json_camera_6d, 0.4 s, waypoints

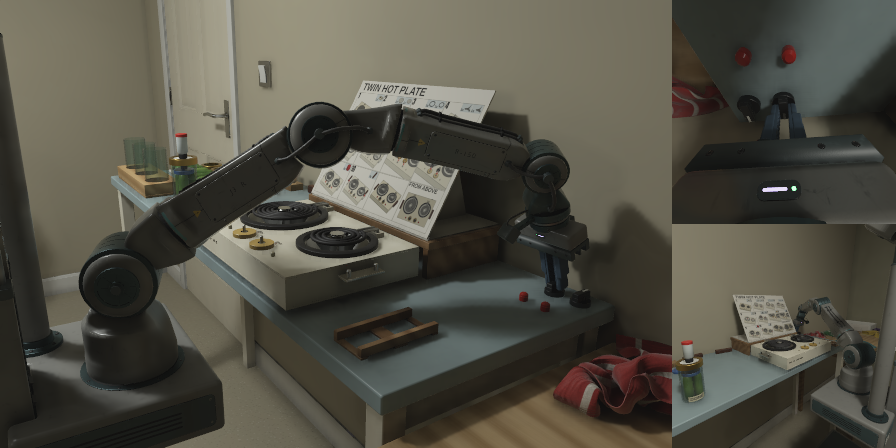R 387 98 999, 28 85 45, -54 -25 80, 11. Base. Camera 412, 0 -96 -29
{"arm": {"position": [0.387, 0.098, 0.999], "rotation": [-0.796, 0.467, -0.386, -0.538, -0.253, 0.804], "gripper": 0.011}, "base": [0.000, 0.000, 0.000]}

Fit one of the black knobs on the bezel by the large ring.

{"arm": {"position": [0.373, 0.045, 0.982], "rotation": [-0.796, 0.466, -0.386, -0.538, -0.253, 0.804], "gripper": 0.000}, "base": [0.000, 0.000, 0.000]}
